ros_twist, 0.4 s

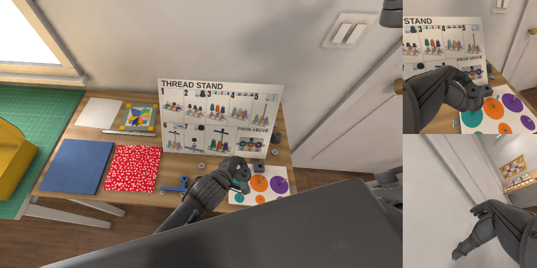R 428 -451 588, 94 -25 -22, -26 -97 0, 81, tips 13 -10 103, 18 89 104, 3 90 105, -11 90 102, -24 88 86. L 275 -203 128, -16 -62 -77, -97 26 0, 26, tips 13 -21 104, 20 -59 105, 5 -59 105, -9 -35 47, -18 -35 43. Base. Head -15 59. Camera 117 -19 703, 49 -13 -86, -25 -97 0

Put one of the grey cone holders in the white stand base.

right_twist: {linear: {x: 0.000, y: 0.000, z: 0.000}, angular: {x: 0.00, y: 0.00, z: 0.00}}
right_gripper: {position: 0.081}
right_thumb: {thumb_x: 0.000, thumb_y: 0.000, thumb_z: 0.000}
right_index: {index_x: 0.000, index_y: 0.000, index_z: 0.000}
right_middle: {middle_x: 0.000, middle_y: 0.000, middle_z: 0.000}
right_ring: {ring_x: 0.000, ring_y: 0.000, ring_z: 0.000}
right_little: {little_x: 0.000, little_y: 0.000, little_z: 0.000}
left_twist: {linear: {x: 0.002, y: 0.001, z: -0.019}, angular: {x: 0.08, y: -0.02, z: 0.00}}
left_gripper: {position: 0.011}
left_thumb: {thumb_x: 0.000, thumb_y: 0.000, thumb_z: 0.000}
left_index: {index_x: 0.000, index_y: 0.000, index_z: 0.000}
left_middle: {middle_x: 0.000, middle_y: 0.000, middle_z: 0.000}
left_ring: {ring_x: 0.000, ring_y: 0.000, ring_z: 0.000}
left_little: {little_x: 0.000, little_y: 0.000, little_z: 0.000}
cmd_vel: {linear: {x: 0.000, y: 0.000}, angular: {z: 0.000}}
head: {pan: 0.00, tilt: 0.00}
